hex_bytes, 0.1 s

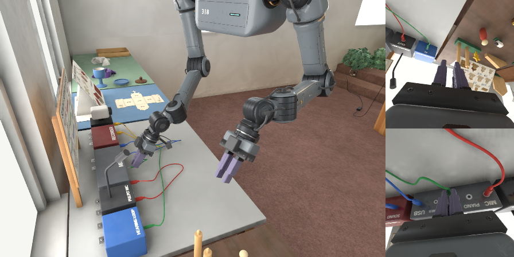R -226 641 838, -49 85 -20, 39 0 -92, 8. L 96 462 552, -44 82 -36, 64 0 -77, 19. Base. Camera 699, 1 49 87, 100 -2 0

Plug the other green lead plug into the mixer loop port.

7E67FD813800800800FFF800800800800800800CD0800800800
